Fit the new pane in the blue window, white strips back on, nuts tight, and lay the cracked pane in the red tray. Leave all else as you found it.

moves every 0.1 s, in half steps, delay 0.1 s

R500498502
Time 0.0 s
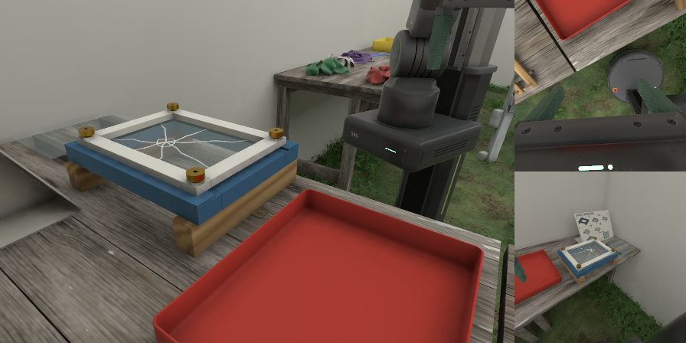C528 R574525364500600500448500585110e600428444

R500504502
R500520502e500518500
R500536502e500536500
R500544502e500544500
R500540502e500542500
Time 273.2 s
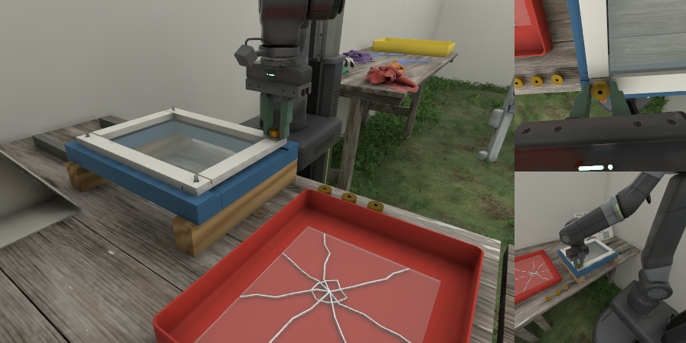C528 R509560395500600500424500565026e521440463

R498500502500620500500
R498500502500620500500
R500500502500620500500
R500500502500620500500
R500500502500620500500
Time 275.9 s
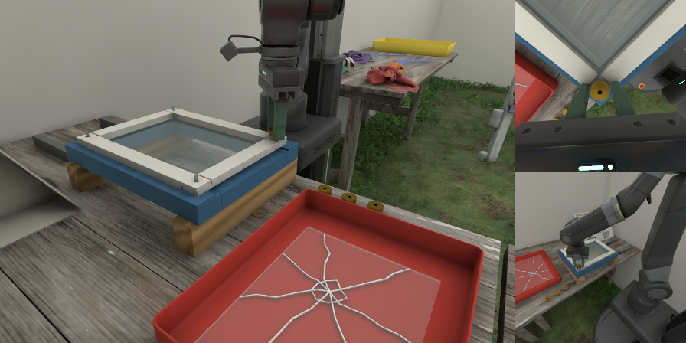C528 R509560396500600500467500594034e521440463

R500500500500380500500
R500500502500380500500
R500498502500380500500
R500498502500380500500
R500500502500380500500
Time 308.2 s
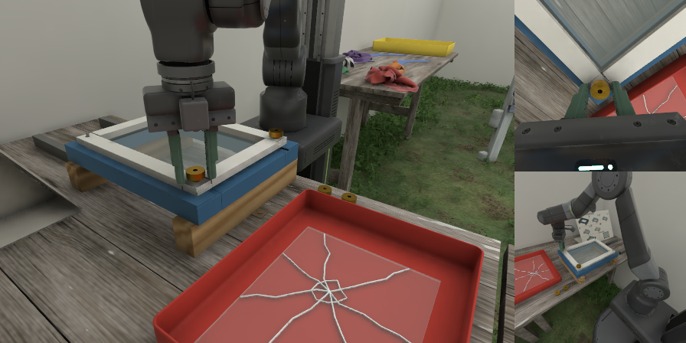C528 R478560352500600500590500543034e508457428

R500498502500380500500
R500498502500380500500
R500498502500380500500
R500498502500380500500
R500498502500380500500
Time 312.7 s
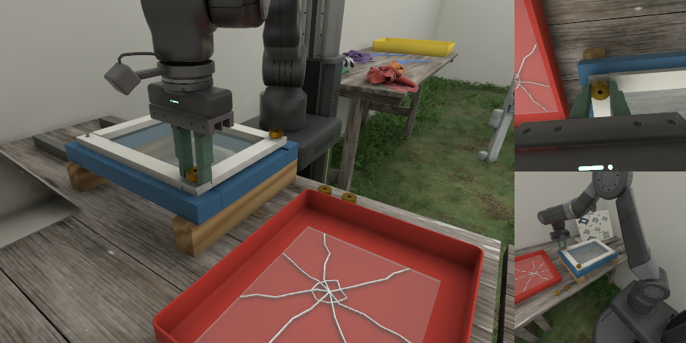C528 R478560352500600500425500566026e508457428

R502498500498620500500
R502498500498620500500
R502498500498620500500
R502498500498620500500
R502498500498620500500
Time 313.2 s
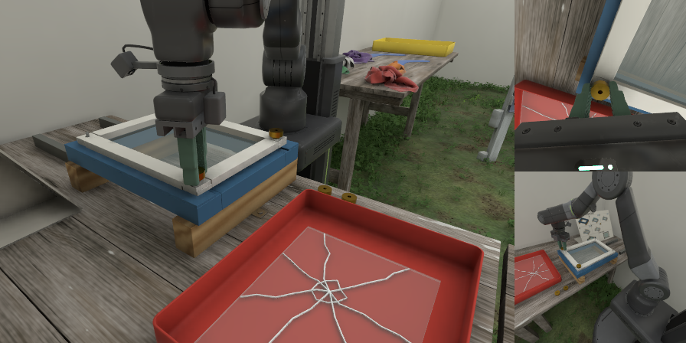C528 R478560352500600500527500596026e508458428

R502498500498620500500
R502498500498620500500
R502498500500612500500
R502498500500570500500
R502498500498526500500
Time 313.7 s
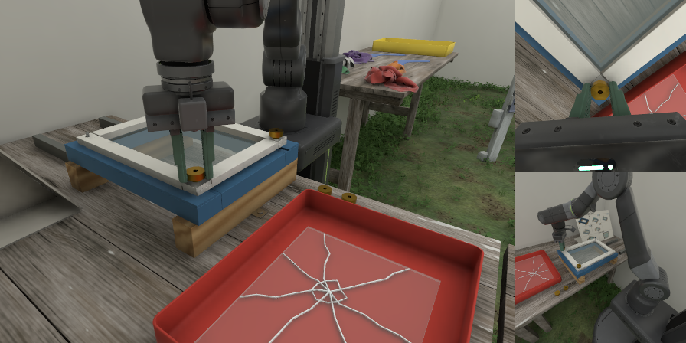C528 R478560352500600500598500520026e508458428

hold
hold
R502498502500500500510
R502498502500500500508
hold
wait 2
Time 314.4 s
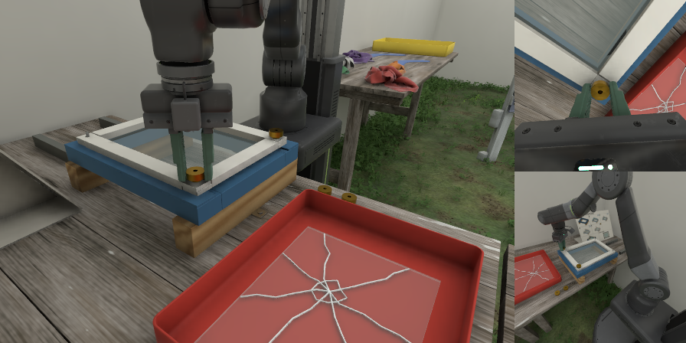C528 R478560352500600500600500508026e508457428

hold
R500498502500490500500
R500498502500450500500
R500500502500406500500
R500500502500384500500
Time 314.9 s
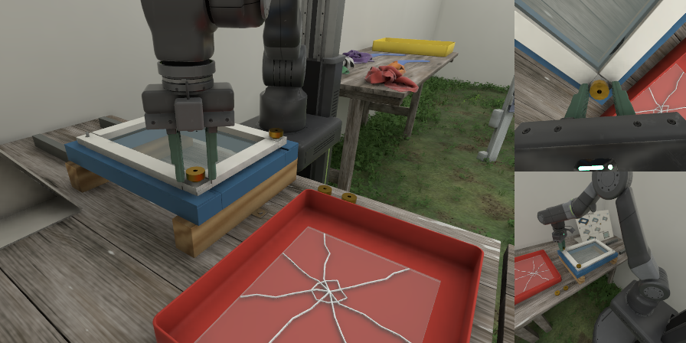C528 R478560352500600500597500524034e508457428

R500498502500380500500
R500498502500380500500
R500498502500380500500
R500498502500380500500
R500498502500380500500
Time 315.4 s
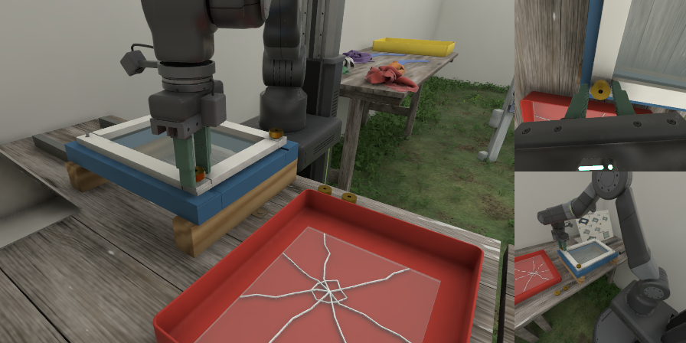C528 R478561352500600500523500597034e508458428

R499498504500380500500
R499498504500380500500
R500498502500380500500
R500498502500380500500
R500498502500380500500
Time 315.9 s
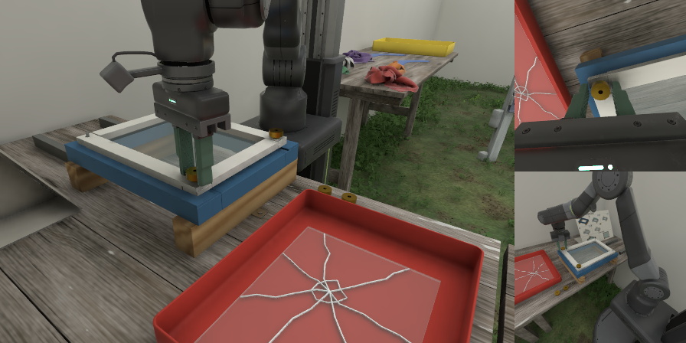C528 R478560352500600500423500563034e508457428

R500498502500380500500
R500498502500380500500
R502500502500380500500
R502500502500380500500
R500498502500380502500
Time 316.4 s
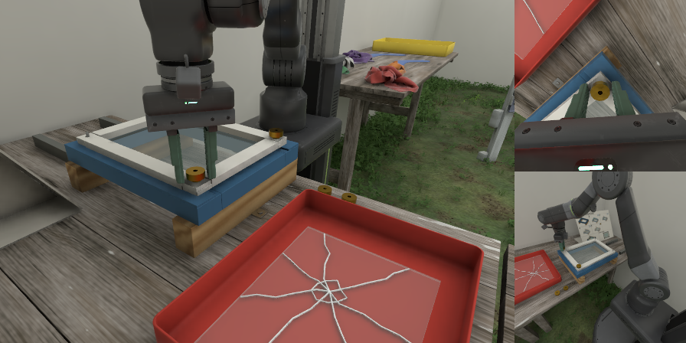C528 R478560352500600500409500458034e507458428

R500498502500380502500
R499498504500380500500
R499498504500380500500
R500498502500380500500
R502498502500380500500
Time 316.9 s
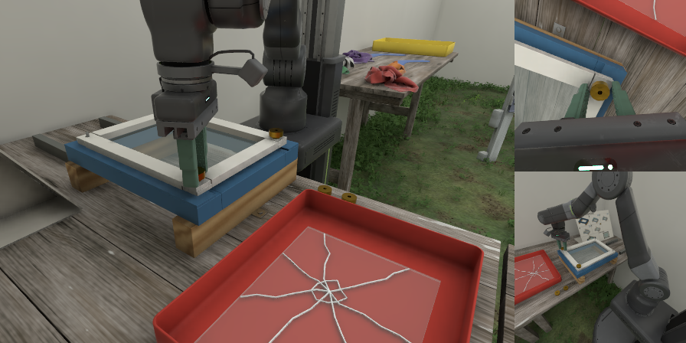C528 R478561352500600500497500400034e508457428

R500498502500388500500
R500498502500430500500
R500498502500474500500
hold
hold
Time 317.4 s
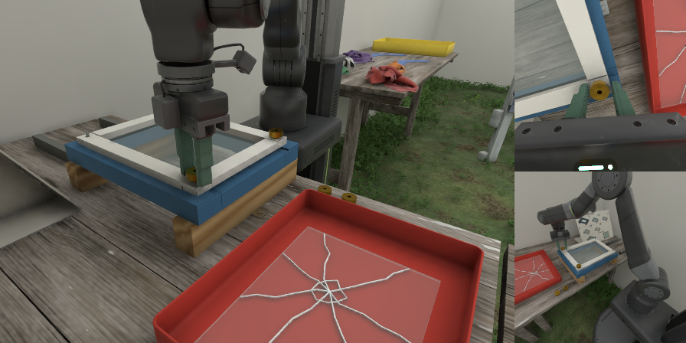C528 R478560352500600500567500426034e508458428

R500498502498502500466
hold
R500498502500500500500
hold
hold
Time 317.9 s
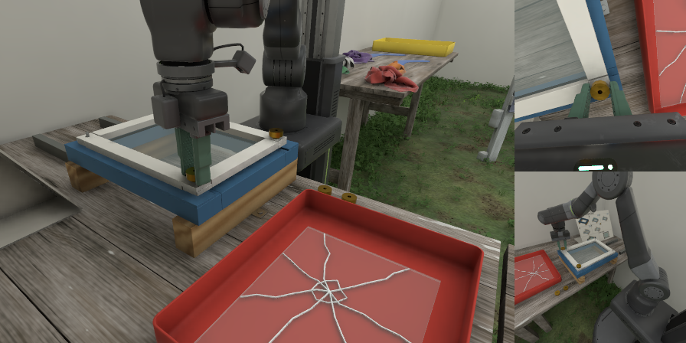C528 R478560352500600500567500426027e507457428

hold
R502498502500508500500
R502498502500550500500
R502498502500594500500
R502498500500616500500
R502498500500620500500
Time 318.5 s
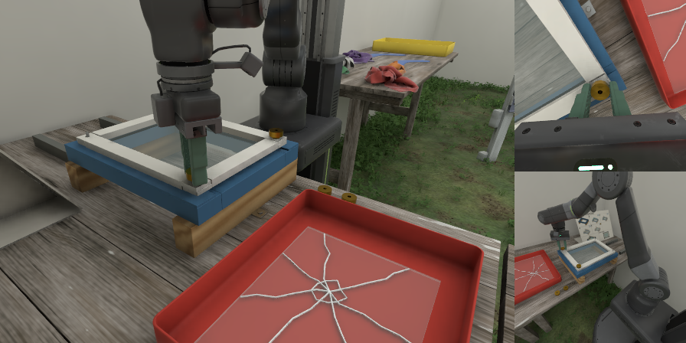C528 R478560352500600500537500407027e508457428

R502498500500620500500
R502498500500620500500
R502498500500620500500
R502498500500620500500
R502498500500620500500
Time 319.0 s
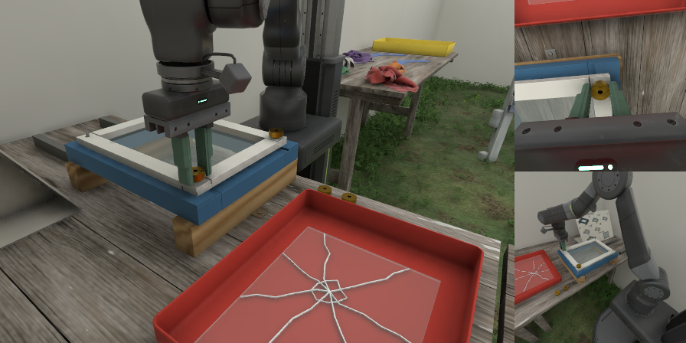C528 R478561352500600500433500426027e508458428

R502498500500620500500
R502498500500620500500
R502498500500620500500
R502498500500620500500
R502498500500620500500
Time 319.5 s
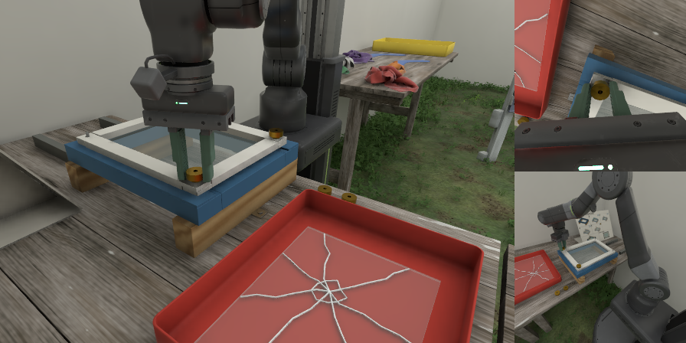C528 R478561352500600500404500527027e508458428

R500498500500620500500
R500498500500622500500
R500498500500622500500
R502498500500620500500
R502498500500620500500
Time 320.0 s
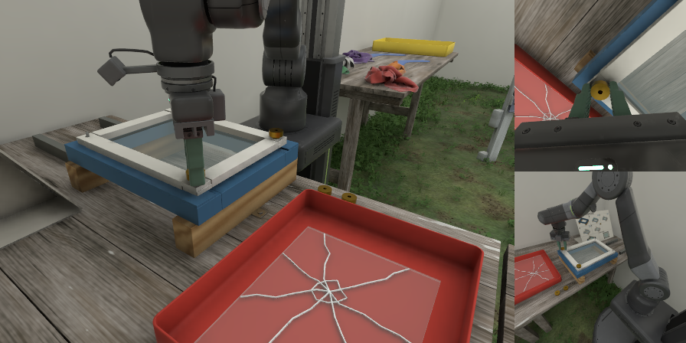C528 R478561352500600500483500599027e507458428

R502498500500620500500
R502498500500620500500
R502498500500620500500
R502498500500620500500
R502498502500612500500
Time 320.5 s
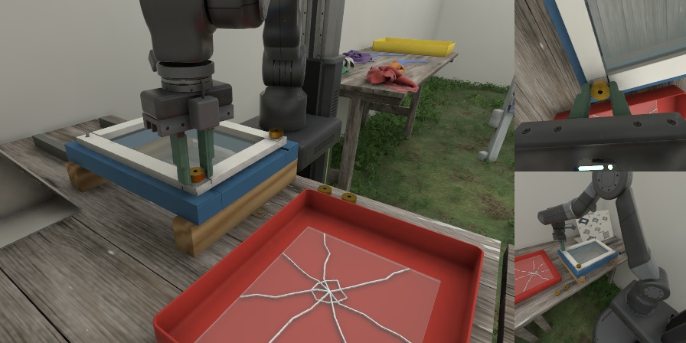C528 R478561352500600500581500559027e508458428

R502498502500570500500
R502498502500526500500
hold
hold
R502498500500500500510
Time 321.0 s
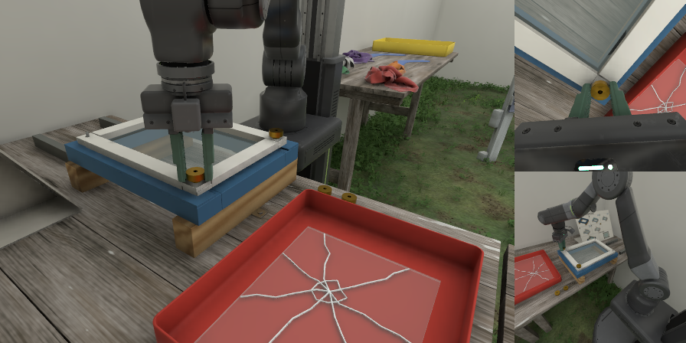C528 R478561352500600500600500509027e508457428

R502498500500500500507
hold
hold
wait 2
R499500504500492500500
R499500504500450500500
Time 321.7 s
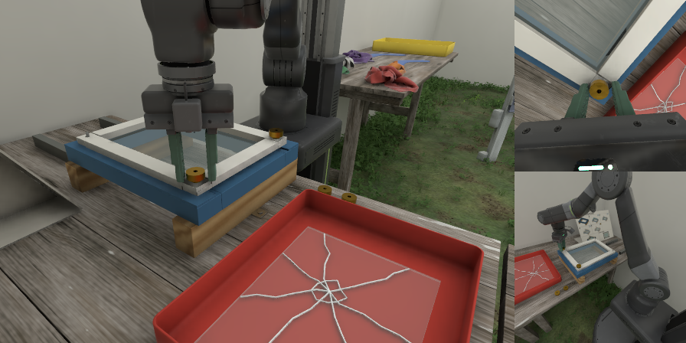C528 R478561352500600500600500509034e508458428

R500498502500406500500
R500498502500386500500
R500498502500382500500
R500498502500380500500
R500498502500380500500
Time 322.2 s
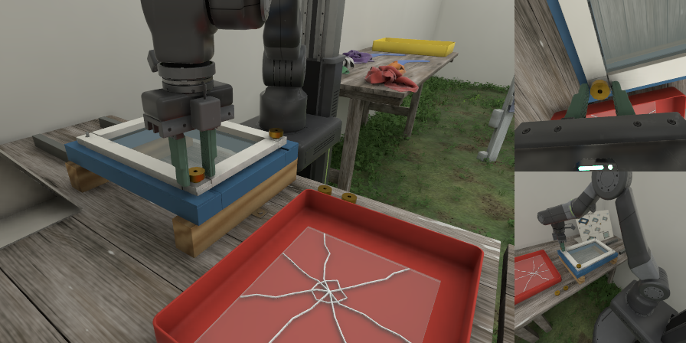C528 R478561352500600500564500577034e508458428

R500498502500380500500
R499498504500382500500
R499498504500382500500
R500498502500380500500
R500498502500380500500
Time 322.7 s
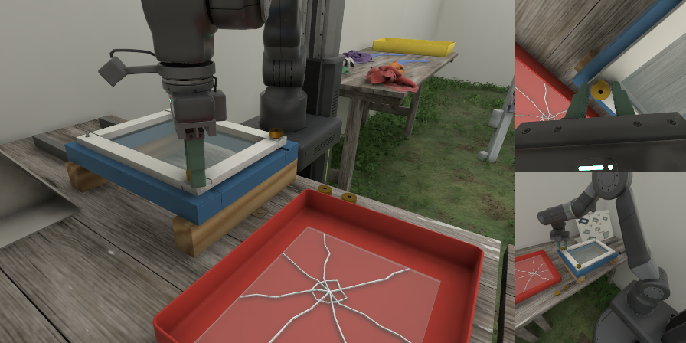C528 R478561352500600500459500591034e508458428

R500498502500382500500
R500498502500382500500
R500498502500380500500
R500500502500380500500
R500500502500382500500
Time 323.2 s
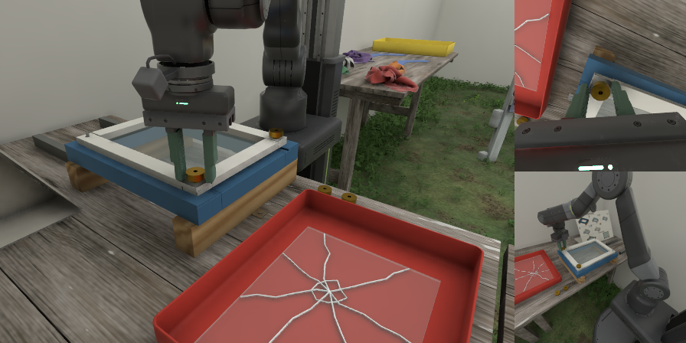C528 R478561352500600500400500504034e508458428

R502498502500382500500
R501498504500380500500
R500498502500380502500
R500498502500382502500
R500498502500382500500
